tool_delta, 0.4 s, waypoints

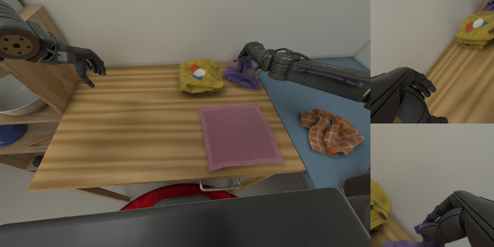R 236 361 555, -17 81 57, -23 -59 77, 0, tips 14 32 105, 19 43 106, 1 41 106, -11 38 102, -24 39 92. L -269 293 352, 0 100 0, -20 0 -98, 44, tips 12 -11 104, 18 -68 106, 3 -68 105, -10 -68 102, -23 -70 92. Base. Head -6 57. Camera 1265, 0 84 54, 100 0 0

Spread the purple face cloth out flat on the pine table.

R500510467510500500500t502526488i497485493m502492496r500500500l500500500 L500500500500500500501t500500500i500500500m500500500r500500500l500500500 B500500500 E500499
